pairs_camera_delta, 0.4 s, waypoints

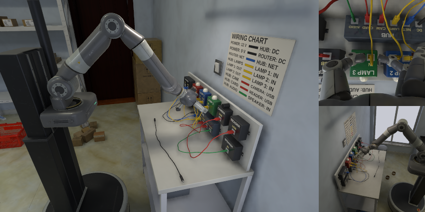R 269 10 1077, 78 45 44, -22 -45 86, 31, tips 0 -28 158, 30 122 159, 0 26 160, -30 125 157. Camera 671, -1 -89 -45

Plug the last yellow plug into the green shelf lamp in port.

position x=-12 y=-15 z=-10 rotation rx=-0.2 ry=-1.8 rz=+2.5 grip=-1 thumb thumb_x=+0 thumb_y=+0 thumb_z=+0 index index_x=+0 index_y=+8 index_z=-11 middle middle_x=+0 middle_y=+0 middle_z=+0 ring ring_x=+0 ring_y=+0 ring_z=+0
